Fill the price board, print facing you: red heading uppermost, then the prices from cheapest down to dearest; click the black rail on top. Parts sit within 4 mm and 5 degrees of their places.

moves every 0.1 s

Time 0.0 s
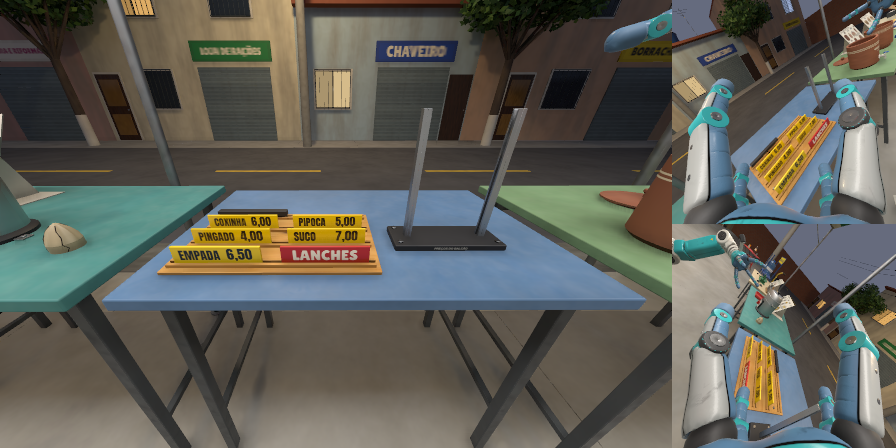C527 R553472308403508524525503597126t500427623i572500623m500572623r428500623e630524258 L427486294566507575572467439126t500573623i573500623m500427623r427500623e387537207 E480527

R500499499 L500499500
R500496499e494503504 L500496499e495494496
R500489499e486503511 L500488499e488481491
R500480499e482498515 L500480499e484469488
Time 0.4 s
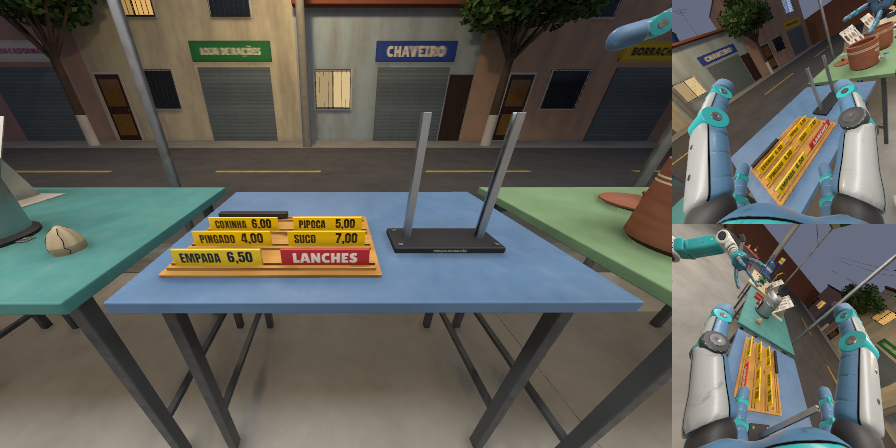C527 R553472308403507524525503597126t500427623i572500623m500572623r428500623e628528260 L427485294566507575572467439126t500573623i573500623m500427623r427500623e384536205 E480527

R500476499e483492515 L500476500e485465489
R501476500e485489513 L500477500e488466490
R501481500e485490509 L500481500e491470490
R500489500e487496507 L500489499e492479491
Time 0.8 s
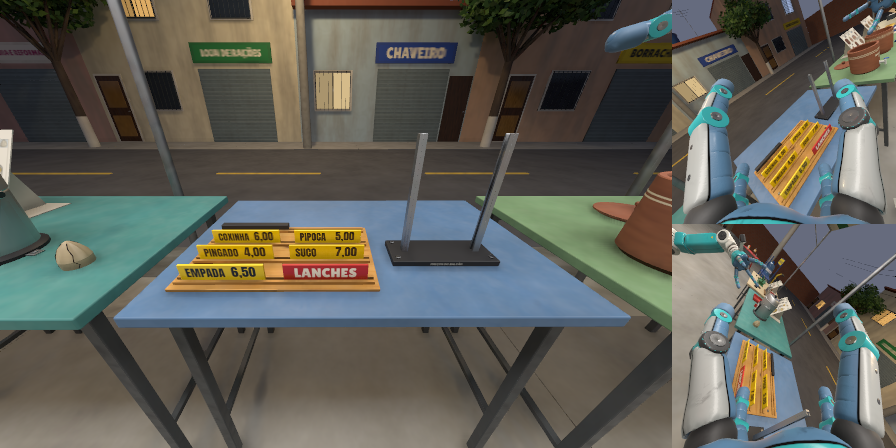C527 R553473308403508524525503597126t500427623i572500623m500572623r428500623e621533266 L427486294566507575572467439126t500573623i573500623m500427623r427500623e378531201 E480527

Re492501505 Le494490494
hold
hold
hold
hold
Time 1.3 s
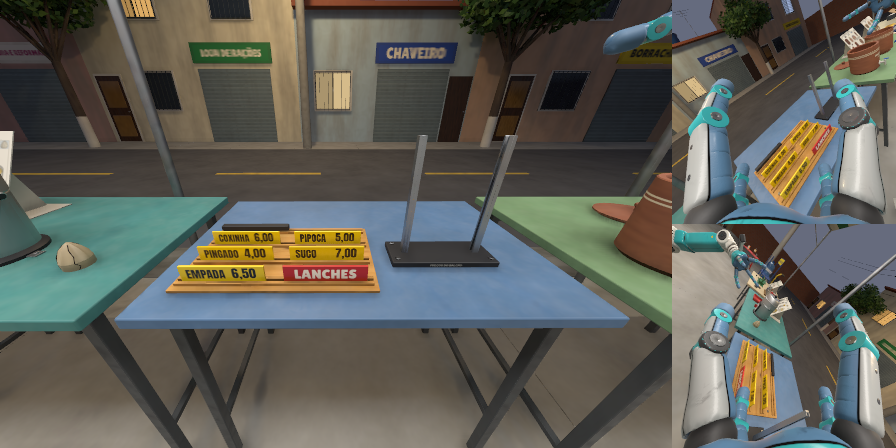C527 R553473308403508524525503597126t500427623i572500623m500572623r428500623e619533267 L427486294566507575572467439126t500573623i573500623m500427623r427500623e377529200 E480527

E490499
L500499500 E468497
E445495
E435494
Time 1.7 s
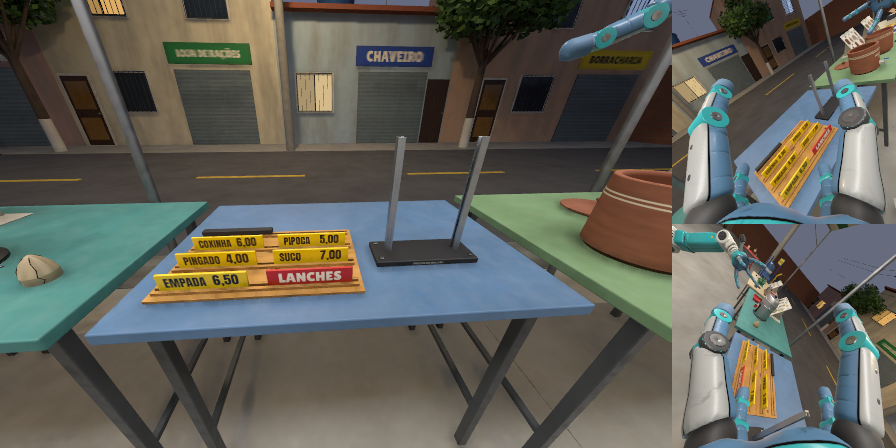C526 R544473313401508514514503599126t500427623i572500623m500572623r428500623e614533279 L421486286558507581578467447126t500573623i573500623m500427623r427500623e381529187 E474526

E448495
hold
hold
hold
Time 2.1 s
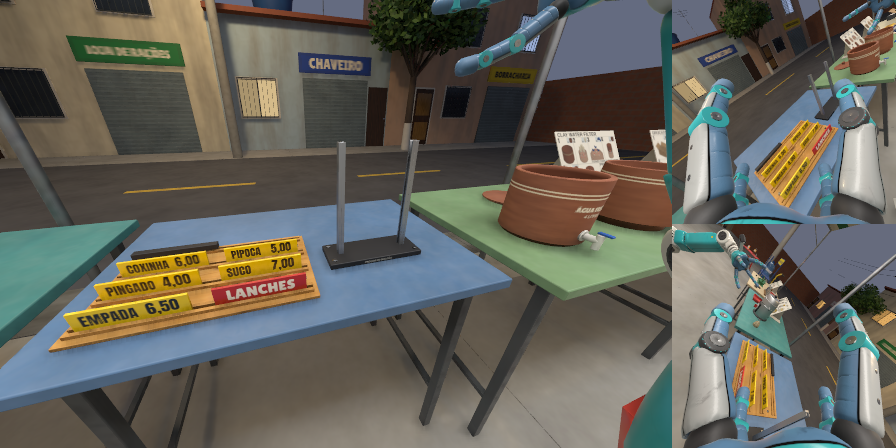C525 R529473320400508496497503600126t500427623i572500623m500572623r428500623e604534299 L412487271543507590586467461126t500573623i573500623m500427623r427500623e390529167 E464525

hold
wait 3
B500500503
B500500511
B500500524
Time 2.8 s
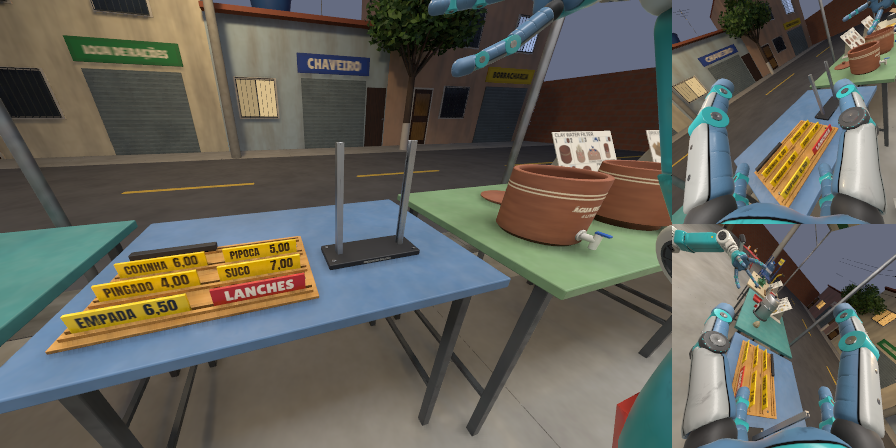C525 R529473320400508496496503600126t500427623i572500623m500572623r428500623e604534299 L412487271543507590586467462126t500573623i573500623m500427623r427500623e390529167 E463525

B500500536
R500499500 B500501545
R499499501 L499499499 B500502554
B500503563
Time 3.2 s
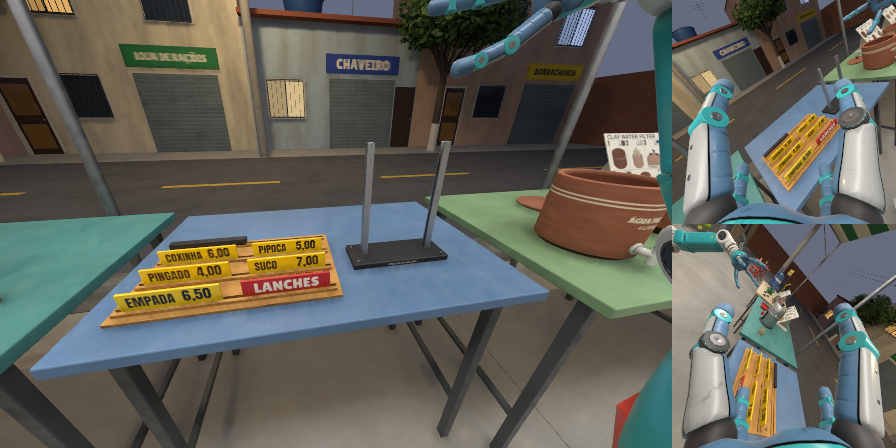C525 R528473320400508496496503600126t500427623i572500623m500572623r428500623e603534300 L412487271543507590586467462126t500573623i573500623m500427623r427500623e390529167 E463525

R499498499 B500504569
B500506574
B500507579
B500509581
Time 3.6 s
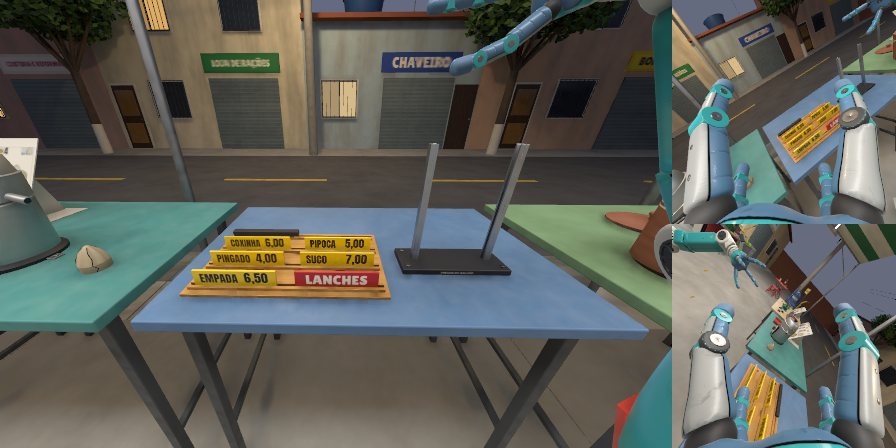C525 R528473320400508496496503600126t500427623i572500623m500572623r428500623e603534300 L412487271543507590586467462126t500573623i573500623m500427623r427500623e390529166 E463525

R500499500 L500499499500499500500 B500511582
B501513581
B501514578
B501515573
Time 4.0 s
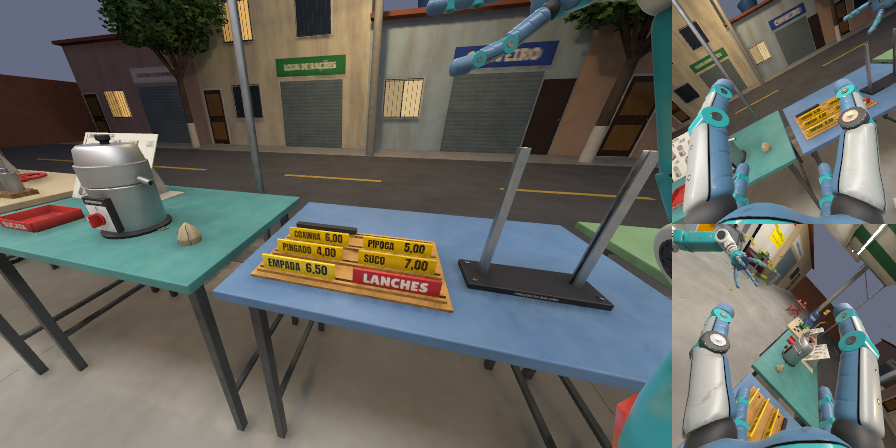C525 R528473320400508496496503600126t500427623i572500623m500572623r428500623e603534300 L412487271542507591587467462126t500573623i573500623m500427623r427500623e391529166 E463525

B501517565
B500519557
B500520550
R501499499 L501498500 B499522542
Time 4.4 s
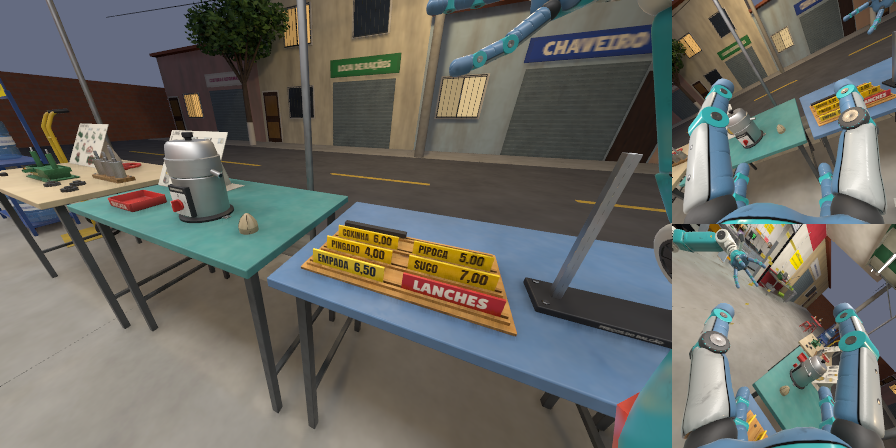C525 R528473320400508496496503600126t500427623i572500623m500572623r428500623e603534300 L412487271542507591587467462126t500573623i573500623m500427623r427500623e390529166 E463525

B499523531
R501499499 L501499501500501500500 B498524523
B498525512
B500525506
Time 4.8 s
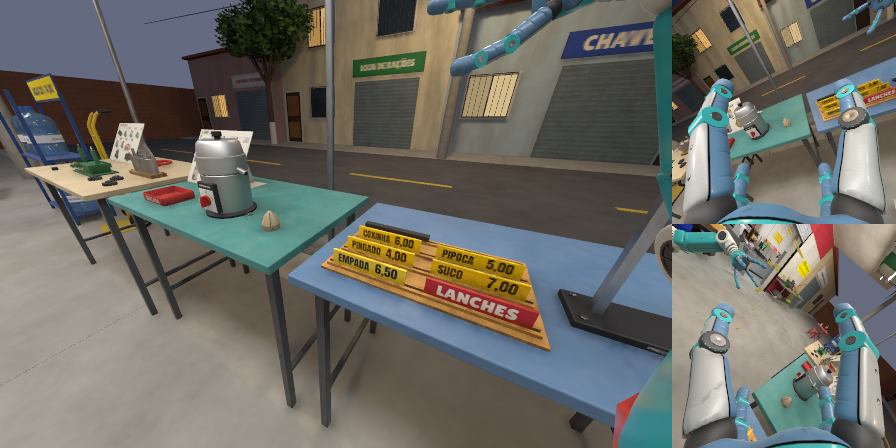C525 R528473320400508496496503600126t500427623i572500623m500572623r428500623e604534300 L412487271543507590586467462126t500573623i573500623m500427623r427500623e390529166 E463525

B508526502
R500499500 B519526493
B530525482
R499500504 B540523479
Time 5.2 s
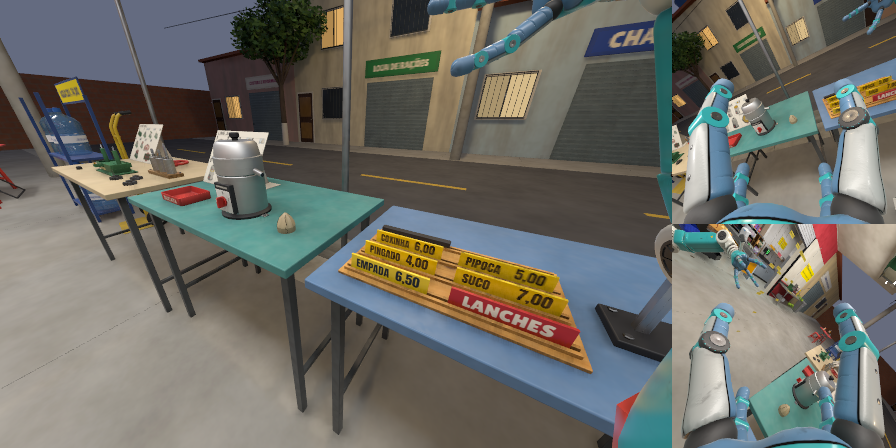C525 R528473320400508496496503600126t500427623i572500623m500572623r428500623e603534300 L412487271543507590586467462126t500573623i573500623m500427623r427500623e390529167 E463525

L500499502 B548522479
R500499500 B555521478
B560520478
B563519478
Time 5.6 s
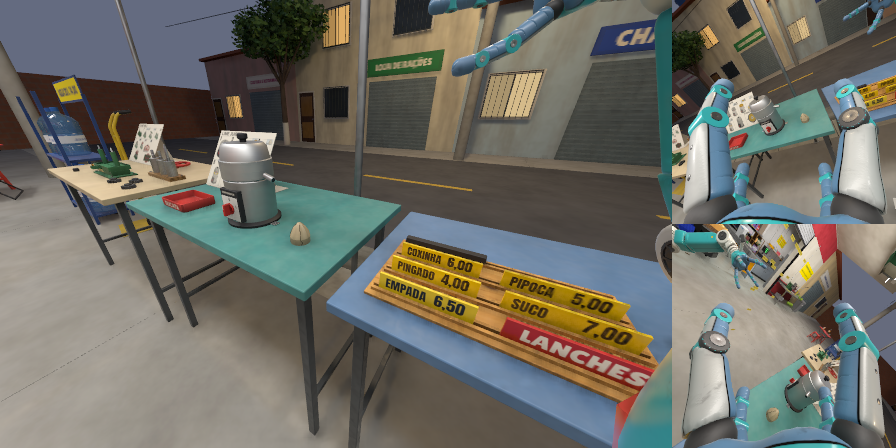C525 R529473320400508496496503600126t500427623i572500623m500572623r428500623e604534300 L412487271543507590586467462126t500573623i573500623m500427623r427500623e390529167 E463525

B565518478
B563517478
B559516478
B554515477
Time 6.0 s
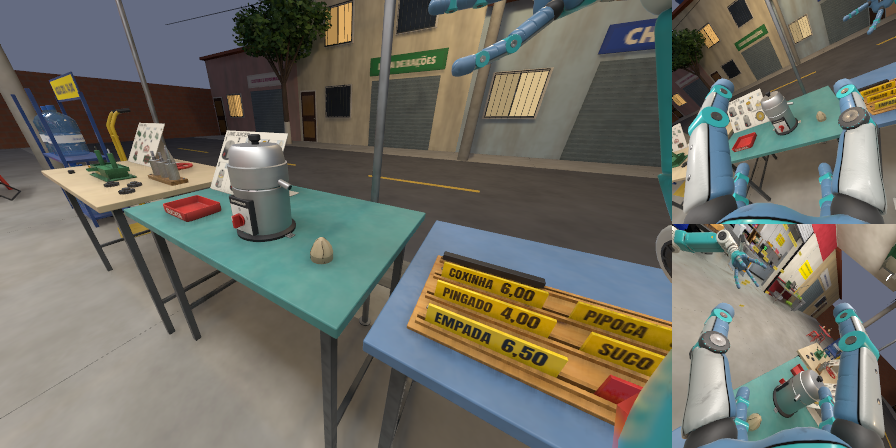C525 R529473320400508496496504600126t500427623i572500623m500572623r428500623e604534299 L412487271543507590586467462126t500573623i573500623m500427623r427500623e390529166 E463525

B546514477
B536514477
B526514477
B515514477
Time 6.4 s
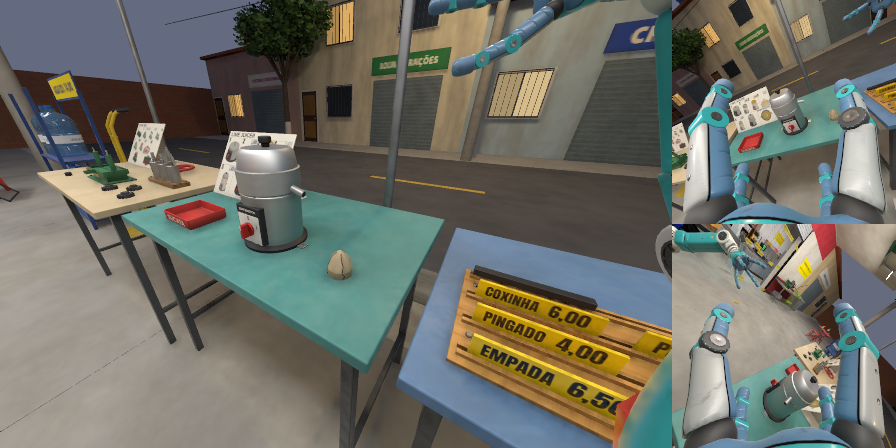C525 R529473320400508496496504600126t500427623i572500623m500572623r428500623e604534299 L412487271543507590586467462126t500573623i573500623m500427623r427500623e391529166 E463525

L502498498 B504513475
B499513473
B498512479
B498511473
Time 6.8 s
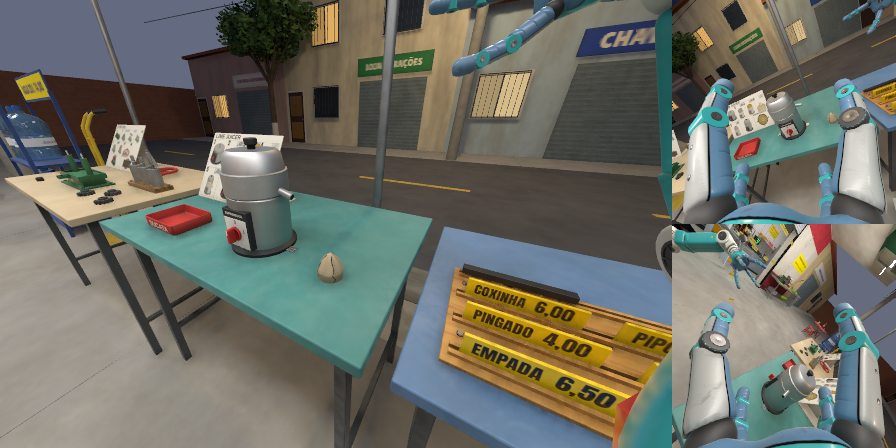C525 R529473320400508496496503600126t500427623i572500623m500572623r428500623e603534300 L412487271543507590586467462126t500573623i573500623m500427623r427500623e390529167 E463525

B498510462
B498510454
L501498500 B498508448
R501499500 B499507441
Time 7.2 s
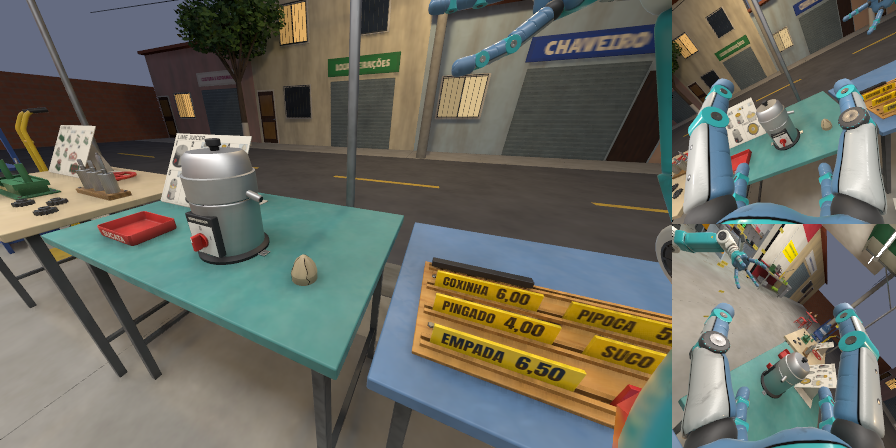C525 R529473320400508496496503600126t500427623i572500623m500572623r428500623e604534300 L412487271543507590586467462126t500573623i573500623m500427623r427500623e390529167 E463525

B500506433
B500505426
R501499500 L501499500 B500503421
B501501418
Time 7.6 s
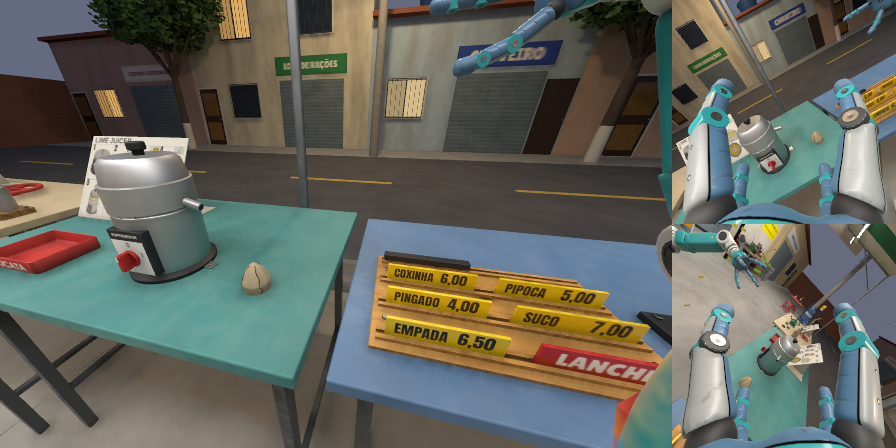C525 R529473320400508496496503600126t500427623i572500623m500572623r428500623e604534299 L412487271543507590586467462126t500573623i573500623m500427623r427500623e390529167 E463525

B502500416
L500499500 B503498414
B503496413
B504494414
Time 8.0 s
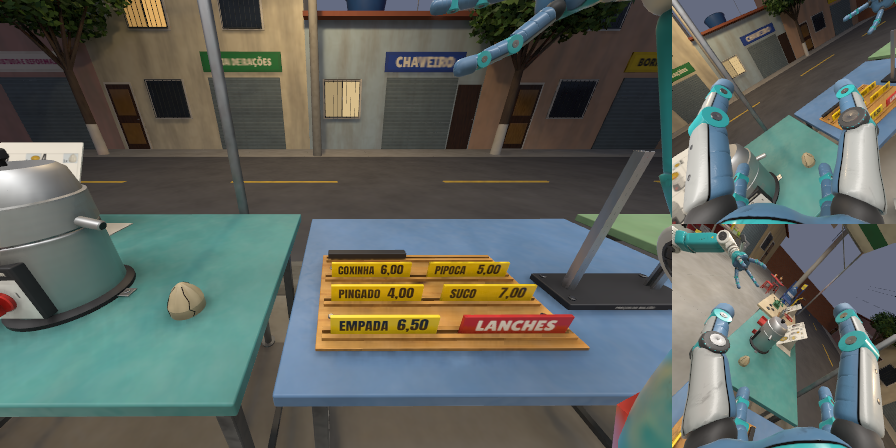C525 R529473320400508496496503600126t500427623i572500623m500572623r428500623e604534299 L412487271543507590586467462126t500573623i573500623m500427623r427500623e390529167 E463525

L500499500 B504492417
B504491422
B504489428
L500499499 B504487435
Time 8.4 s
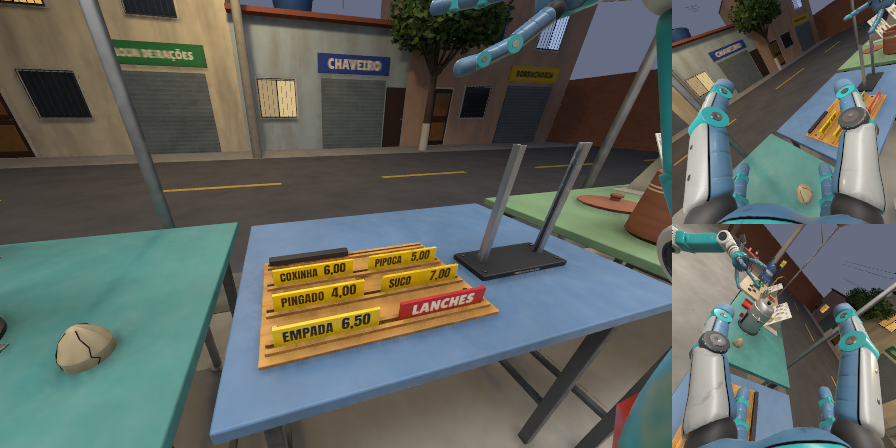C525 R529473320400508496496503600126t500427623i572500623m500572623r428500623e604534300 L412487272543507590586467462126t500573623i573500623m500427623r427500623e390529168 E463525

B502486445
B501485454
L500499498 B500483460
R500499501 B498482466
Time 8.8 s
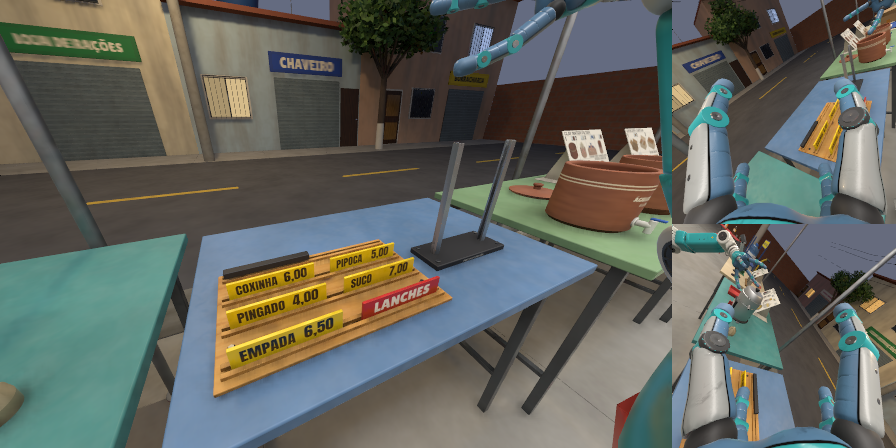C525 R529473320400508496496503600126t500427623i572500623m500572623r428500623e604534300 L412487271543507590586467462126t500573623i573500623m500427623r427500623e390529167 E463525

B497481473
B497480476
R500499499 B497479486
L499499500
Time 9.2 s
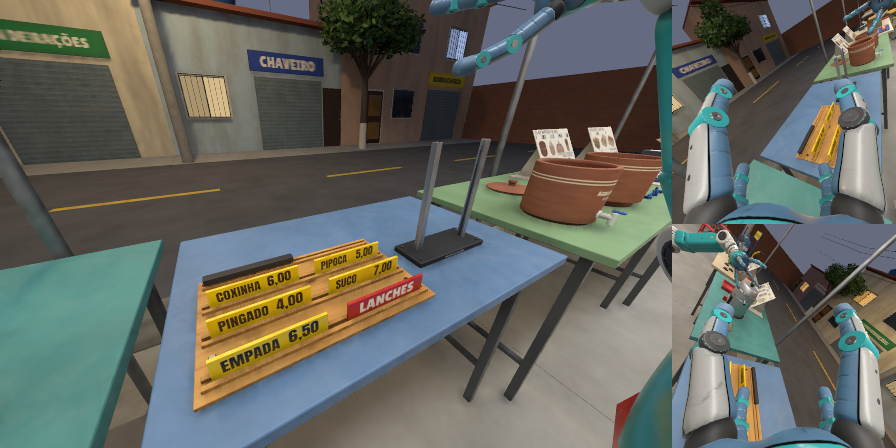C525 R529473320400508496496503600126t500427623i572500623m500572623r428500623e604534299 L412487271543507590586467462126t500573623i573500623m500427623r427500623e390529167 E463525

hold
hold
hold
hold
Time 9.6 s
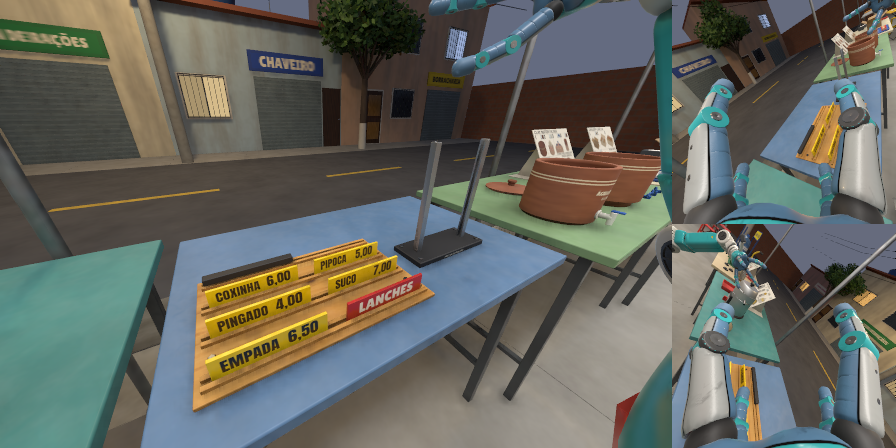C525 R529473320400508496496503600126t500427623i572500623m500572623r428500623e604534300 L412487271543507590586467462126t500573623i573500623m500427623r427500623e390529167 E463525

hold
hold
hold
hold
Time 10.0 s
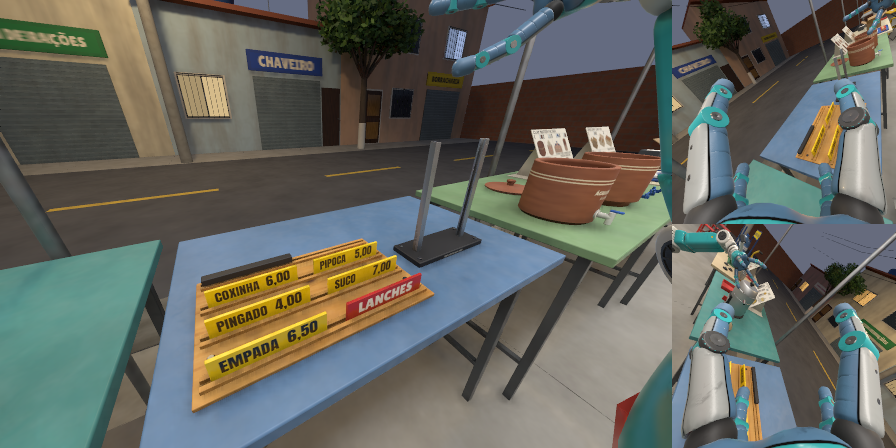C525 R529473320400508496496503600126t500427623i572500623m500572623r428500623e604534300 L412487271543507590586467462126t500573623i573500623m500427623r427500623e390529167 E463525

hold
R499496498498498502500t500508500i492500500m500492500r508500500 B500500500
R497494496496497503500t500512500i488500500m500488500r512500500
R496495498t500511500i489500500m500489500r511500500
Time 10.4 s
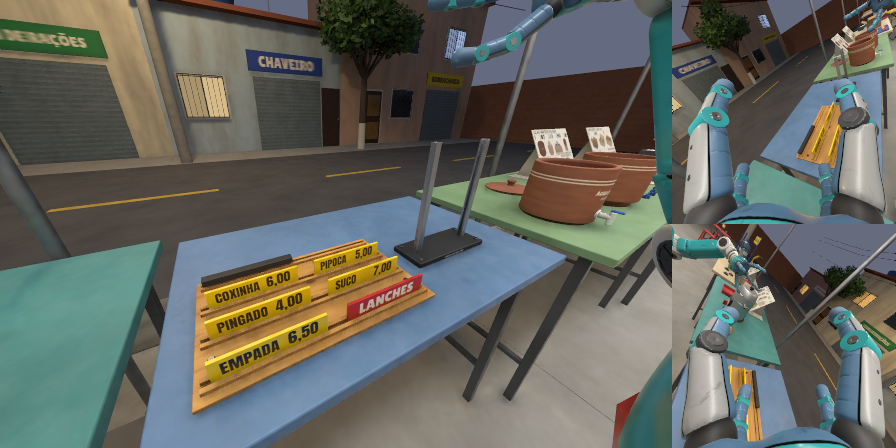C525 R528472319400505494494506600116t500435624i565500624m500565624r435500624e603534300 L412487271543507590586467462126t500573623i573500623m500427623r427500623e390529167 E463525

Rt500508499i490500499m500490499r510500499
R502498498500500500500t500506500i490500500m500490500r510500500
Rt500505500i489500500m500489500r511500500
Rt500506500i488500500m500488500r512500500
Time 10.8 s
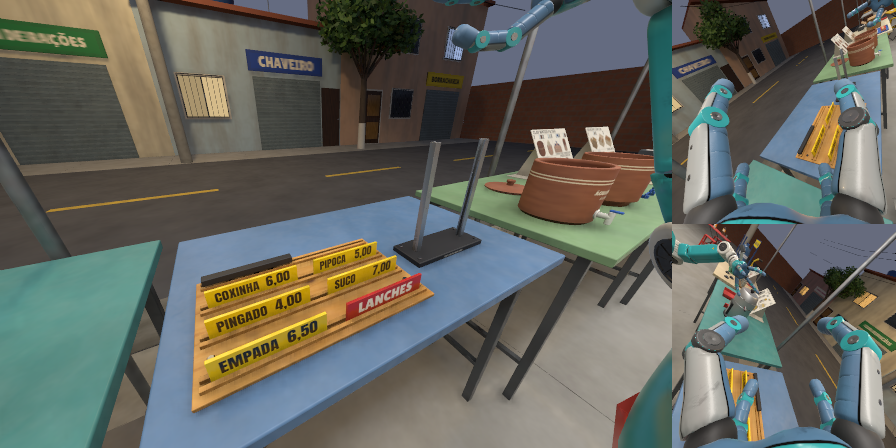C525 R528472319400505493494507600095t500444623i552500623m500552623r448500623e603534300 L412487271543507590586467462126t500573623i573500623m500427623r427500623e390529167 E463525

R500498499t500507500i489500500m500489500r511500500
R499496497498498501500t500508500i489500500m500489500r511500500
R497493494495496503500t500508500i488500500m500488500r512500500e500499502
R495490492492494504500t500508500i488500500m500488500r512500500e502497502
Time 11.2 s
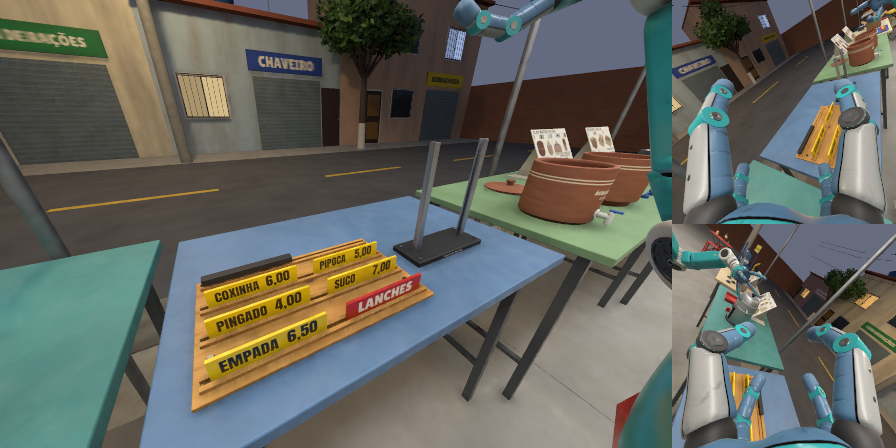C525 R527470318401503490491510599072t500453623i539500624m500539624r461500624e603533301 L412487271543507590586467462126t500573623i573500623m500427623r427500623e390529167 E463525

R494486488489491505500t500509500i489500500m500489500r511500500e502495504
R493481486485488506500t500512500i494500500m500494500r506500500e501494507
R492477485480485507500t500512500i496500500m500496500r504500500e502492509
R493474485475483507500t500504499i493500498m500493498r507500498e502491509
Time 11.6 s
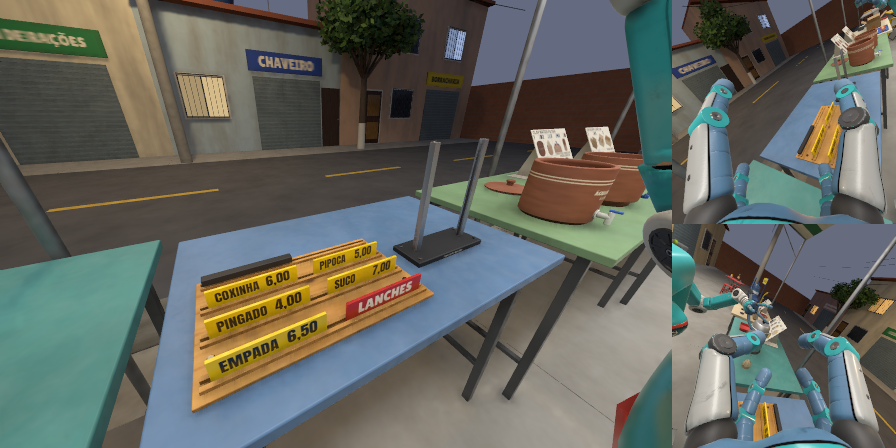C525 R524463312404490474473530591049t500467623i529500624m500529624r471500624e604530304 L412487271543507590586467462126t500573623i573500623m500427623r427500623e390529167 E463525

R494471487471482507500t500514495i476500490m500476490r524500490e502490510
R494468490466481506500t500504499i495500498m500495498r505500498e503488511
R493467496461479504500t500513496i487500494m500487494r513500494e503486512
R492468504456478501500t500497503i513500505m500513505r487500505e503485512
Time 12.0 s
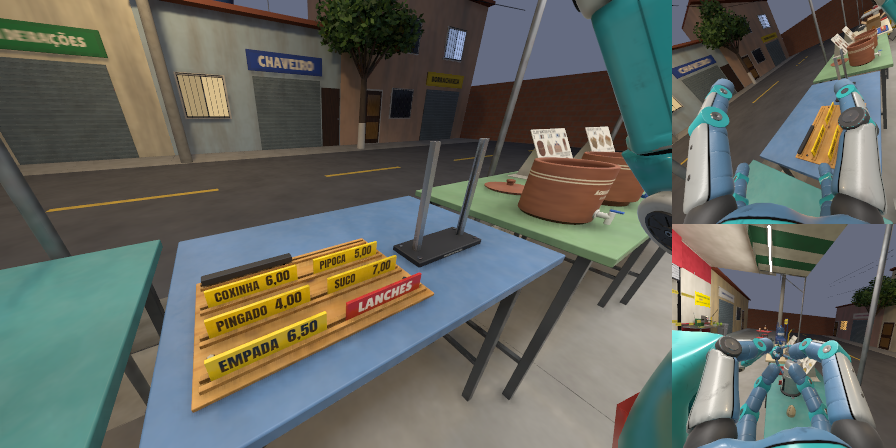C525 R521449308415466459447565555026t500476621i516500619m500516619r484500619e605525309 L412487271543507590586467462126t500573623i573500623m500427623r427500623e390529167 E463525

R490470514452479499500e503484512
R485475524448479496500e503483512
R479483534444480493500e503481512
R473493543440482490500t500499500i502500500m500502500r498500500e504480511
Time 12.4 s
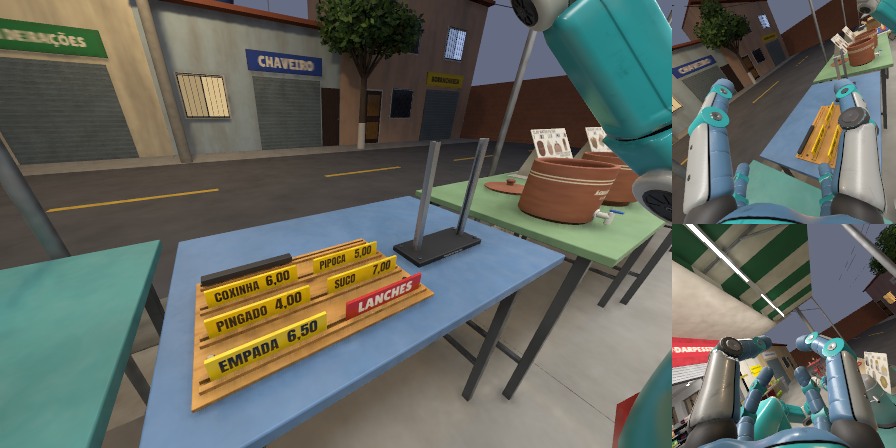C525 R515438318424442471446581478041t500473624i527500623m500527623r473500623e606517315 L412487271543507590586467462126t500573623i573500623m500427623r427500623e390529167 E463525

R468508551437484487500e504480510
R463526557434487485500
R461545559433492483500
R463561555435498482500
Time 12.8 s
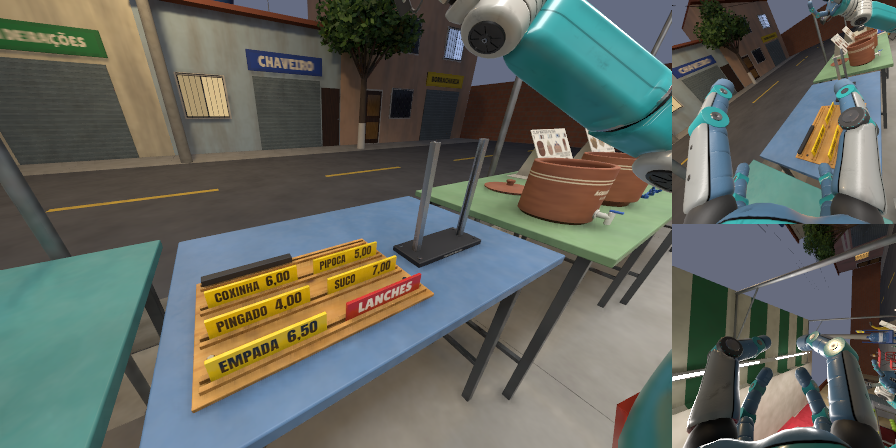C525 R499449342414451511471531410042t500472623i528500623m500528623r472500623e607509319 L412487271543507590586467462126t500573623i573500623m500427623r427500623e390529167 E463525

R469574548439503481500
R476583538443507481500
R484587528447510482500e492496508
R492588519452513482500e491496508
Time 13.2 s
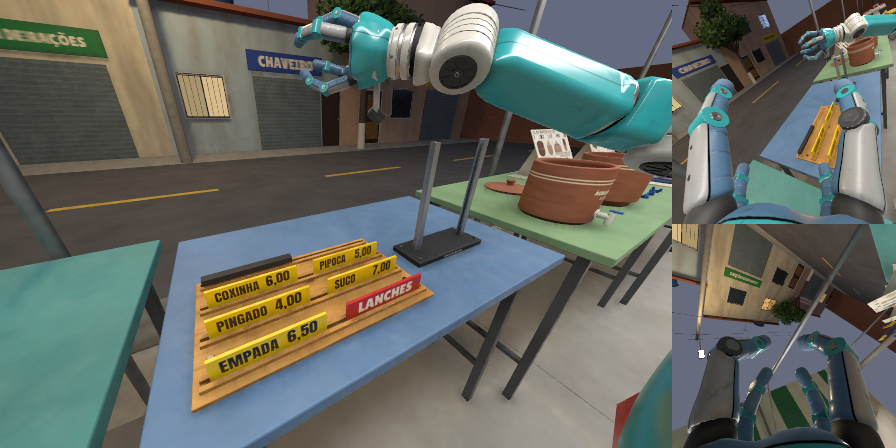C525 R488485360409499542462460417042t500472623i528500623m500528623r472500623e604506323 L412487271543507590586467462126t500573623i573500623m500427623r427500623e390529167 E463525

R501586511456515481500e492495508
R509582503460517480500e492495508
R516577496464518479500e493497507
R522569492469518479500e492496507
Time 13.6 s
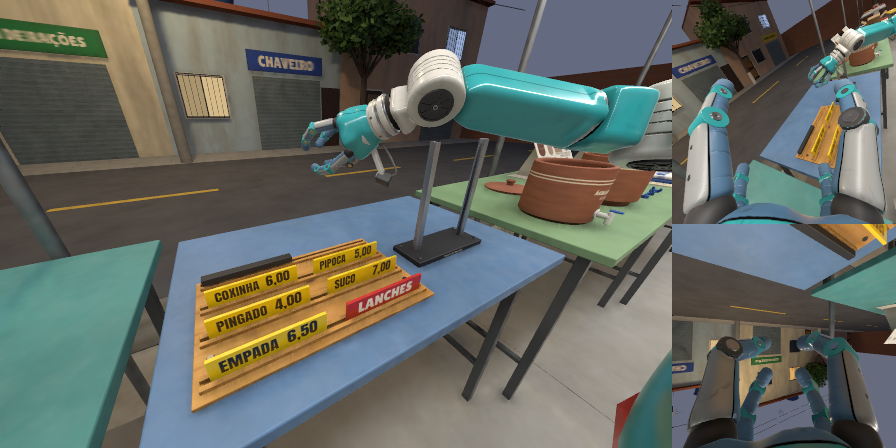C525 R491523362428551547431437463042t500472623i528500623m500528623r472500623e601504326 L412487271543507590586467462126t500573623i573500623m500427623r427500623e390529167 E463525

R527561488474518480500e493496506
R529552487478517481500e494496505
R529543487481516482500e494497505
R528534487485515484500e495497504
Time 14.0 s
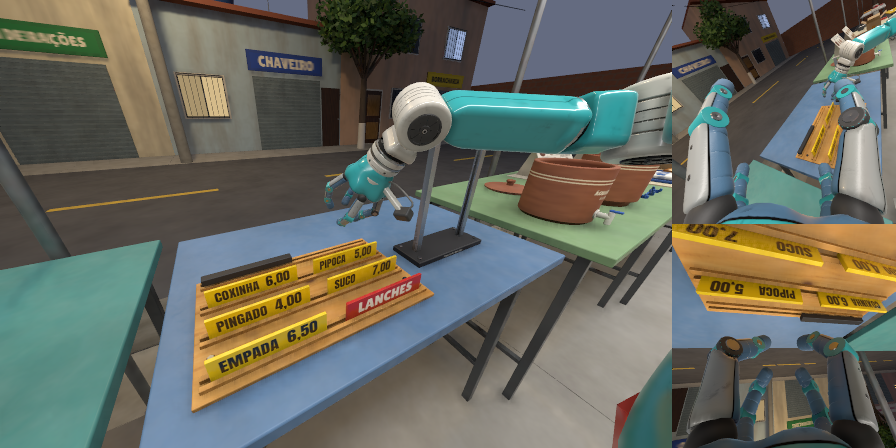C525 R504547357458583538411454503042t500472623i528500623m500528623r472500623e598503328 L412487271543507590586467462126t500573623i573500623m500427623r427500623e390529167 E463525

R526526488488513486500e496498503
R523520489491510488500e495497503
R518514491494508490500
R513508494496506493500
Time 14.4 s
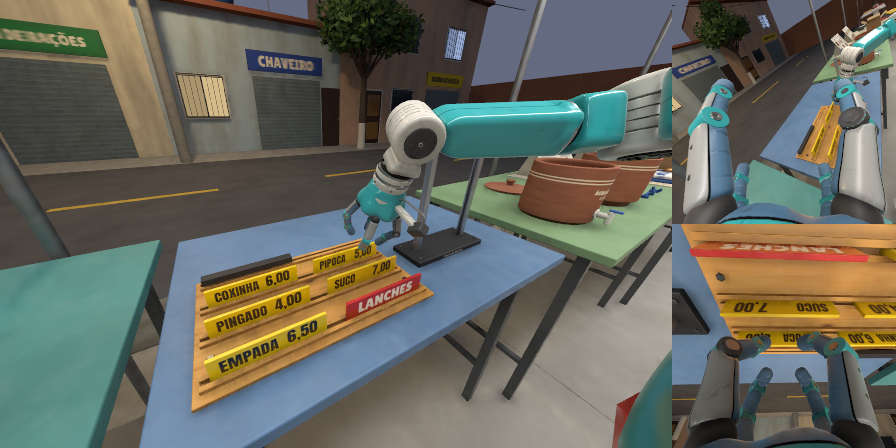C525 R514557352480593531407472523042t500472623i528500623m500528623r472500623e597502329 L412487271543507590586467462126t500573623i573500623m500427623r427500623e390529167 E463525

R507504497497503496500
hold
R500499499
hold
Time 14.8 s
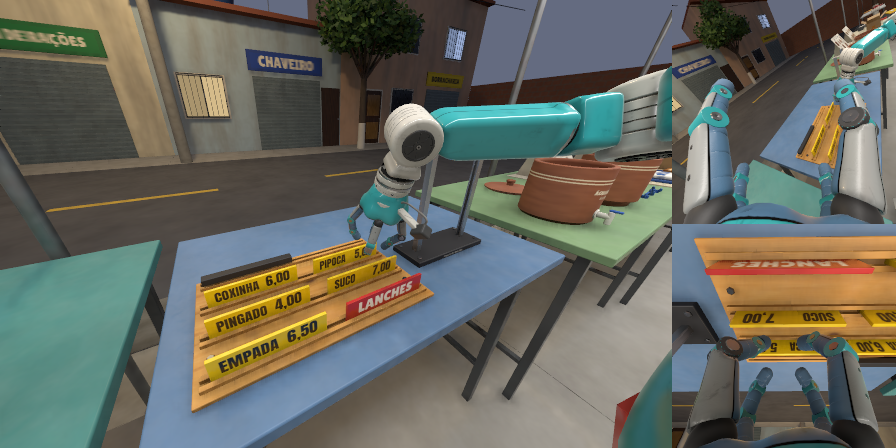C525 R516559352484594529406476526042t500472623i528500623m500528623r472500623e597502329 L412487271543507590586467462126t500573623i573500623m500427623r427500623e390529167 E463525

hold
hold
hold
hold
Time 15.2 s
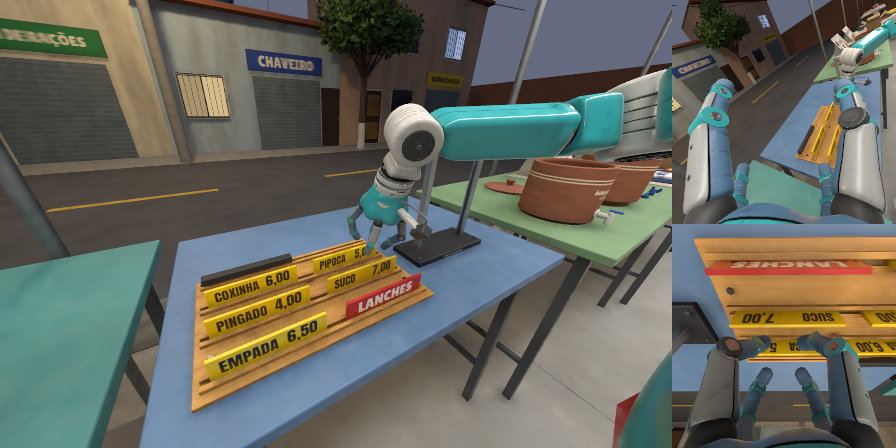C525 R516559352484594529406476526042t500472623i528500623m500528623r472500623e597502329 L412487271543507590586467462126t500573623i573500623m500427623r427500623e390529167 E463525

R501497499
hold
R500498500
R500499500
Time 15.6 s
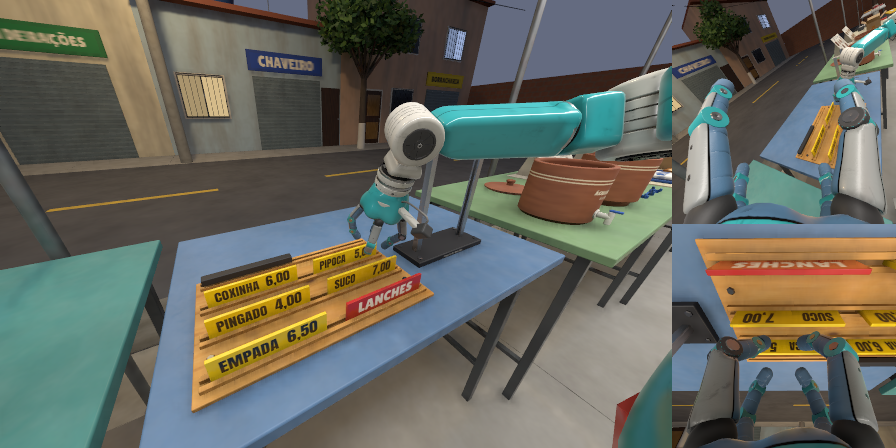C525 R516558351484594529406476526042t500472623i528500623m500528623r472500623e597502329 L412487271543507590586467462126t500573623i573500623m500427623r427500623e390529167 E463525

hold
R499508500
R496523502
R495533503t500506500i495500500m500495500r505500500
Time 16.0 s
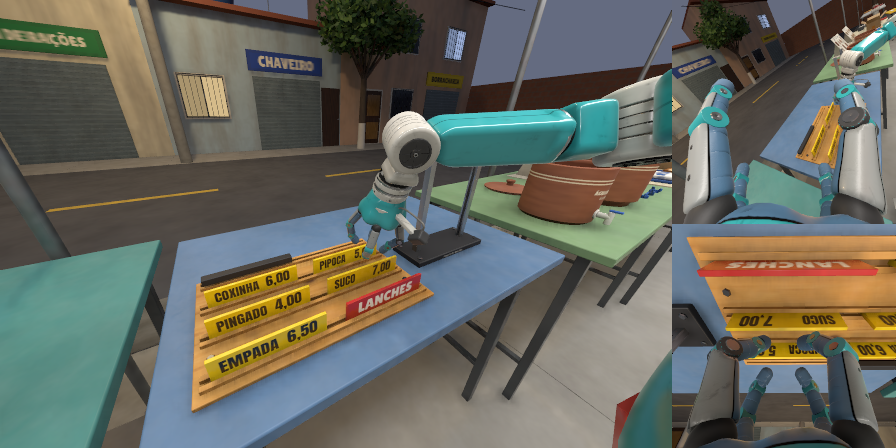C525 R515563352484594529406476526042t500472623i528500623m500528623r472500623e595505329 L412487271543507590586467462126t500573623i573500623m500427623r427500623e390529167 E463525

R496534502501499500500
R498530500t500506500i495500500m500495500r505500500
R500524498t500506500i495500500m500495500r505500500
R501516498t500506500i495500500m500495500r505500500
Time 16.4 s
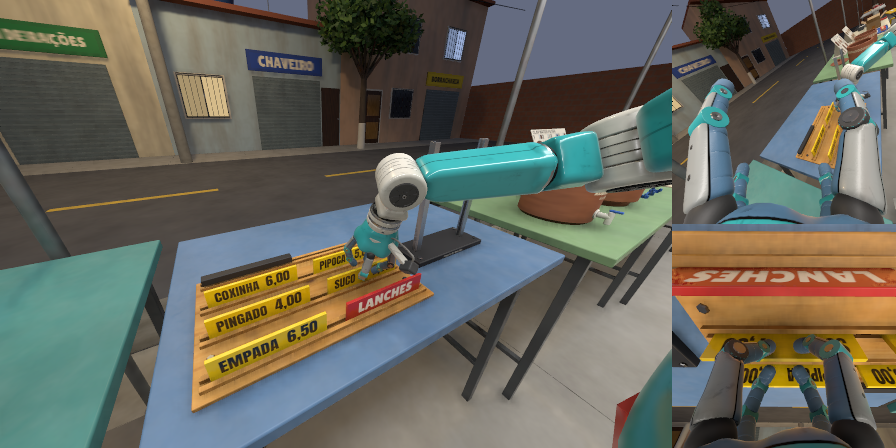C525 R514576352484594529406476525029t500480624i522500623m500522623r478500623e593512326 L412487271543507590586467462126t500573623i573500623m500427623r427500623e390529167 E463525

R501506499t500506500i495500500m500495500r505500500
Rt500506500i495500500m500495500r505500500
Rt500506500i495500500m500495500r505500500
Rt500506500i495500500m500495500r505500500
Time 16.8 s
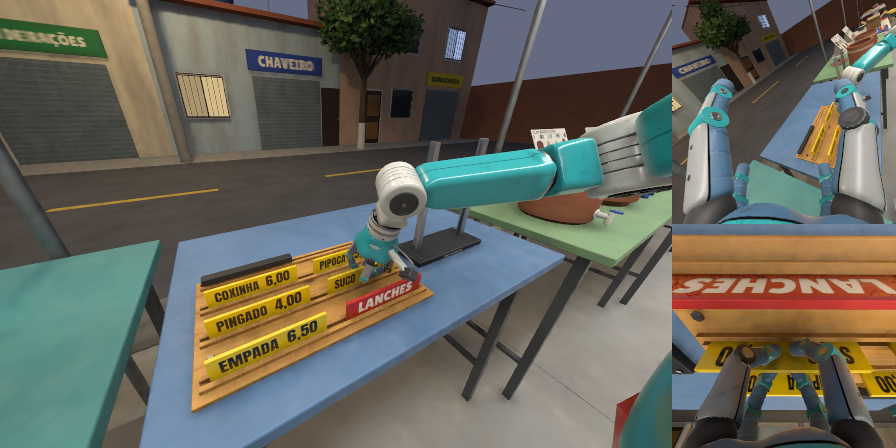C525 R514578352484594530406476525016t500487624i517500623m500517623r483500623e593513326 L412487271543507590586467462126t500573623i573500623m500427623r427500623e390529167 E463525

Rt500506500i495500500m500495500r505500500
Rt500501500i495500500m500494500
Rt500500499i494500500m500499499r500500499
Ri494500500
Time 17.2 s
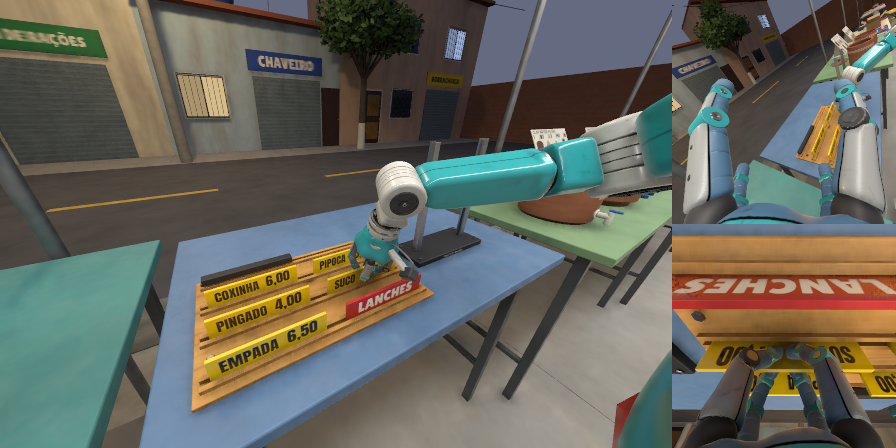C525 R514578352484594530406476525011t500489624i511500624m500514624r486500624e593513326 L412487271543507590586467462126t500573623i573500623m500427623r427500623e390529167 E463525

Rt500507496i493500496m500491495r509500496
Rt500517491i480500486m500475486r524500487
R500499500t500524483i469500473m500465474r534500475
Rt500524483i467500471m500466473r533500474
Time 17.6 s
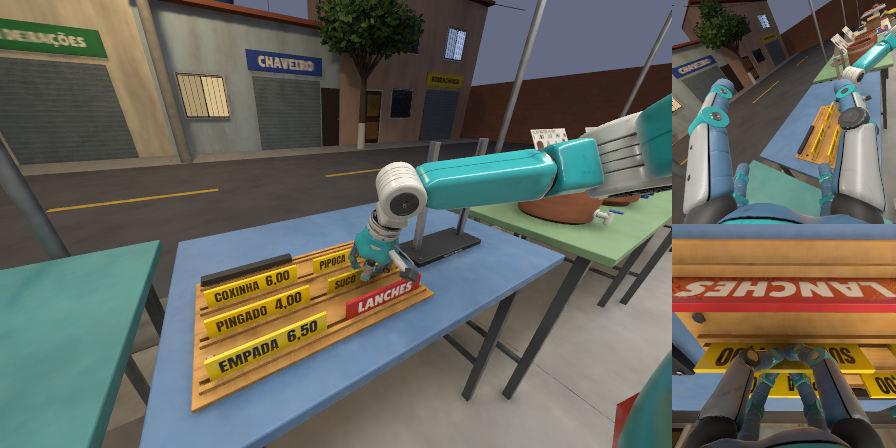C525 R515579352484594529406477525006t500492623i510500623m500511623r489500622e593513326 L412487271543507590586467462126t500573623i573500623m500427623r427500623e390529167 E463525

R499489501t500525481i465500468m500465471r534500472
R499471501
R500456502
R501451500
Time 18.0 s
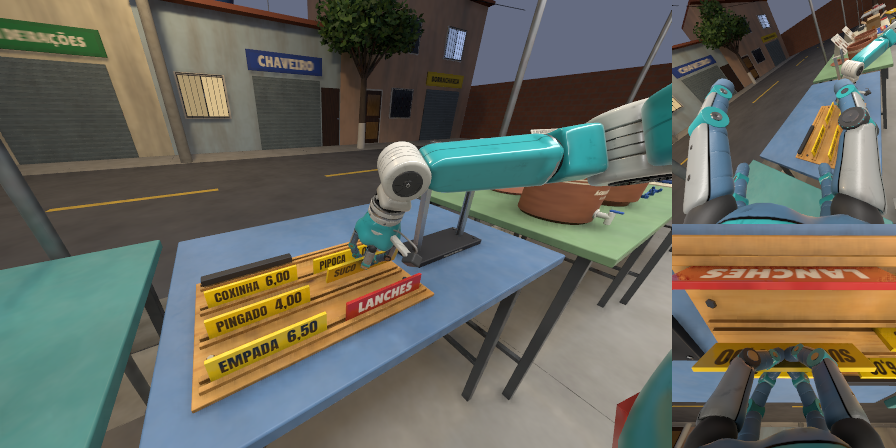C525 R515569352484594530406476525005t500492622i509500623m500510622r490500622e595508328 L412487271543507590586467462126t500573623i573500623m500427623r427500623e390529167 E463525

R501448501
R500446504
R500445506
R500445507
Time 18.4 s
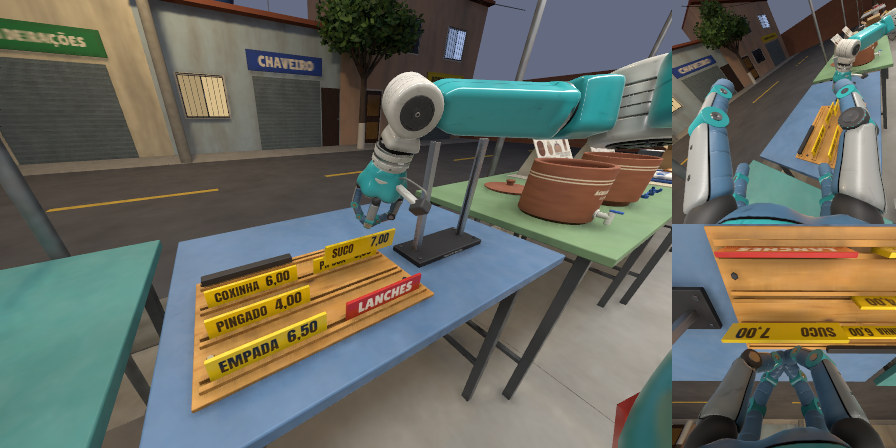C525 R515546354484594530406476525000t500496621i506500621m500506620r494500620e595497331 L412487271543507590586467462126t500573623i573500623m500427623r427500623e390529167 E463525

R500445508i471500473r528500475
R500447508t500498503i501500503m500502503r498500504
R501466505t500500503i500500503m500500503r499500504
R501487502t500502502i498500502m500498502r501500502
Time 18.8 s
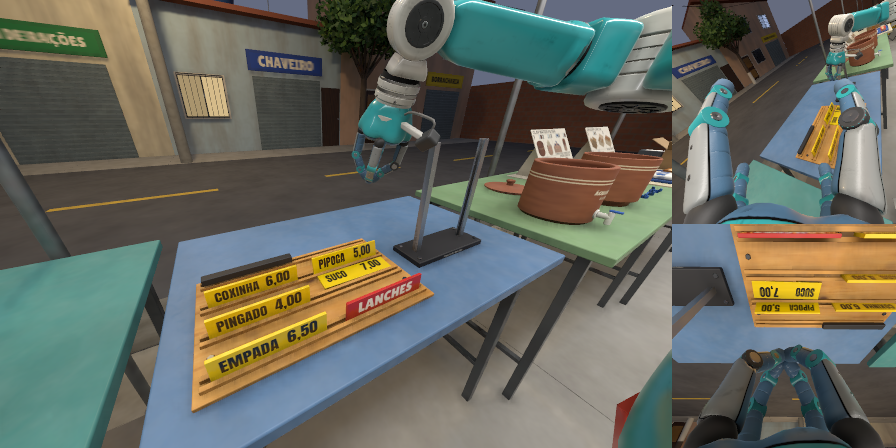C525 R515526357484594530406476525001t500493624i508500624m500508623r491500624e594487334 L412487271543507590586467462126t500573623i573500623m500427623r427500623e390529167 E463525

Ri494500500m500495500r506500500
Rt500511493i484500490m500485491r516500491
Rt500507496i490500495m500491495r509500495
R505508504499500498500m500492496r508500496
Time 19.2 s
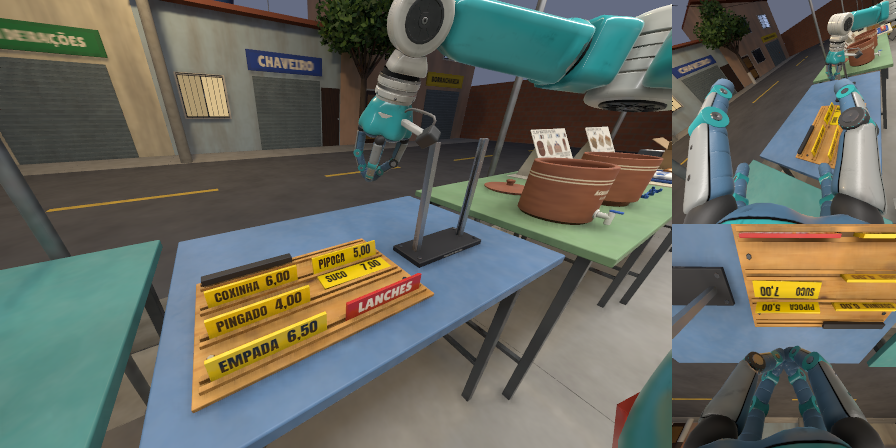C525 R515526357484594530406476525000t500494624i507500624m500506624r493500624e594487334 L412487271543507590586467462126t500573623i573500623m500427623r427500623e390529167 E463525

R511522510497501494500r508500496
R516534515495501492500
R518539518494501491500
R520540519494501490500
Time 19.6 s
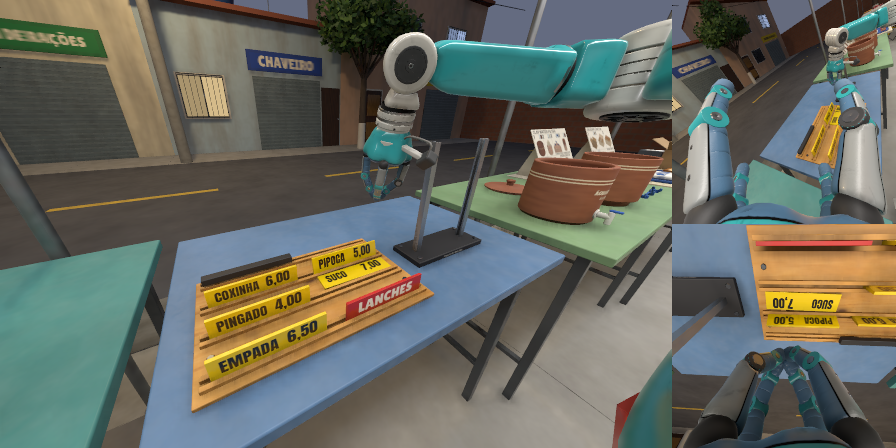C525 R521539363495597523404488527000t500494624i507500625m500507624r492500624e594491333 L412487271543507590586467462126t500573623i573500623m500427623r427500623e390529167 E463525

R520540518494502489500i492500496m500493496r508500496
R519540518494502490500t500506497
R519540518494501490500
R517539516495501491500
